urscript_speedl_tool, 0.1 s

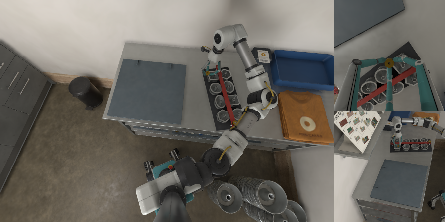R 270 807 582, -1 100 -1, 88 1 47, 24, tips 0 -19 198, 16 9 199, -15 10 199. Base. Camera 913, 0 93 36, 100 0 0

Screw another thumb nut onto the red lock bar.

speedl(in_tool([-0.015, 0.233, 0.004, -0.01, -0.05, -1.36]), a=5)
rq_move(242)
set_thumb([0.000, 0.000, 0.000])
set_index([0.000, 0.000, 0.000])
set_middle([0.000, 0.000, 0.000])
set_base([0.000, 0.000, 0.00])
